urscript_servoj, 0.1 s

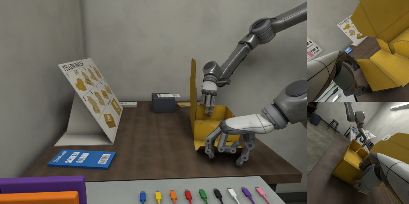R joints 57 42 -101 60 -2 34 53, 663 -142 36, 14 23 -96, 10 96 25, 5, tips 16 37 132, 25 56 134, 8 59 134, -11 47 60. L joints 25 43 -58 92 -4 -42 74, 652 230 31, 21 -5 -98, -97 8 -22, 58, tips 13 -14 134, 24 -88 136, 7 -88 136, -11 -43 72. Torso joints 858. Base. Camera 773 758 315, 14 -96 -26, -99 -15 1
servoj([0.9974, 0.7266, -1.7684, 1.0470, -0.0308, 0.5886, 0.9291]) # right
rq_move(243) # right
set_thumb([0.016, 0.037, 0.132]) # right
set_index([0.025, 0.056, 0.134]) # right
set_middle([0.008, 0.059, 0.134]) # right
set_ring([-0.011, 0.047, 0.060]) # right
servoj([0.4324, 0.7439, -1.0184, 1.5977, -0.0704, -0.7378, 1.2894]) # left
rq_move(113) # left
set_thumb([0.013, -0.014, 0.134]) # left
set_index([0.024, -0.088, 0.136]) # left
set_middle([0.007, -0.088, 0.136]) # left
set_ring([-0.011, -0.043, 0.072]) # left
set_torso([0.858])
set_base([0.000, 0.000, 0.0000])

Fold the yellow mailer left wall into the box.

servoj([0.9920, 0.7078, -1.7790, 1.0118, -0.0216, 0.6089, 0.9343]) # right
rq_move(255) # right
set_thumb([0.017, 0.048, 0.128]) # right
set_index([0.023, 0.049, 0.131]) # right
set_middle([0.007, 0.051, 0.130]) # right
set_ring([-0.011, 0.046, 0.061]) # right
servoj([0.3334, 0.6679, -0.9221, 1.5473, -0.3306, -0.5860, 1.3490]) # left
rq_move(114) # left
set_index([0.025, -0.087, 0.136]) # left
set_middle([0.006, -0.088, 0.136]) # left
set_torso([0.857])
set_base([0.000, 0.000, -0.0007])
